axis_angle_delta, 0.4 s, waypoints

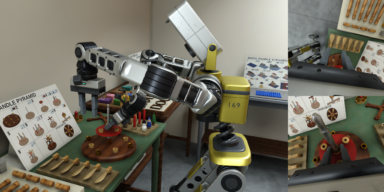R 483 25 119, 70 -15 -69, -21 -98 0, 27. L 445 341 309, 0 0 -100, 98 -18 0, 36. Base. Camera 78 1178 642, 19 -94 -29, -98 -21 2

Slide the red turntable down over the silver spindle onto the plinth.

right position: 0.0 0.0 -2.9; rotation: 0.59 -0.18 0.79 0.1; gripper: 0.0
left position: 0.0 0.0 0.0
base: 0.0 0.0 0.0
